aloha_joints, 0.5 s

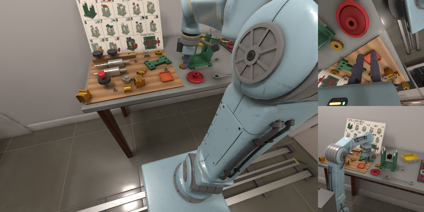R joints 19 0 11 101 -29 94 -105, 419 -51 95, 0 -1 -100, -93 37 0, 17. Torso joints 195. Base. Camera 14 166 376, 61 -16 -78, -25 -97 0
[0.333, -0.002, 0.196, 1.767, -0.501, 1.646, -1.826, 0.24, 0.195, 0.000, 0.000, 0.000]

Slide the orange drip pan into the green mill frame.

[0.241, 0.012, 0.276, 1.859, -0.449, 1.517, -2.028, 0.24, 0.195, 0.000, 0.000, 0.000]
